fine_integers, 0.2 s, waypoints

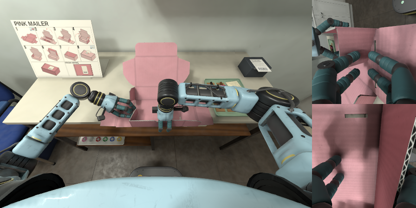R 365 -37 774, 4 0 -100, -100 -1 -4, 78, tips 19 -47 131, 19 48 130, -19 48 131, -19 -47 131. L 399 121 799, -10 -82 -57, 6 57 -82, 13, tips 18 15 131, 19 -14 130, -19 -15 131, -19 15 131. Base. Head 0 56. Camera 121 0 1280, 56 0 -83, 0 -100 0
36469,-3732,77399,-22129,21816,-438,7825,1865,-4685,13074,1857,4760,13049,-1857,4771,13113,-1857,-4673,13093,39875,12097,79864,-1564,-27284,14284,1256,1838,1484,13133,1857,-1393,13042,-1857,-1523,13137,-1857,1500,13141,0,0,0,-15,9803

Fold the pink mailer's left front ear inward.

36336,-3687,76474,-22436,22015,27,7621,1862,-4401,13119,1857,4760,13154,-1857,4734,13117,-1857,-4517,13200,38812,8458,79802,-3395,-26699,13889,1311,1834,1434,13134,1857,-1552,13098,-1857,-1552,13127,-1857,1531,13150,6,-12,-1,-9,9796
